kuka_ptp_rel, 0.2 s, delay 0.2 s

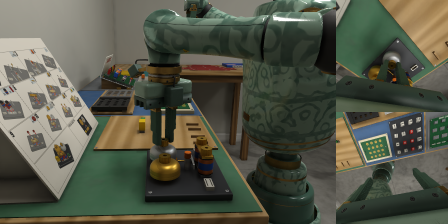R joints 131 58 -79 122 -110 145 -164, 331 -245 302, 0 0 -100, 0 -100 0, 110. L joints 89 68 -80 106 -130 112 -56, 465 364 62, 0 0 -100, -85 -53 0, 21. Torso joints 293. Base. Camera 488 893 266, -6 -96 -27, -100 6 1

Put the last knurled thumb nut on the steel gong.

L: PTP_REL {A1 2.10, A2 0.08, A3 -2.62, A4 0.07, A5 1.18, A6 -1.23, A7 -23.47}
L: GRIP(16.0)
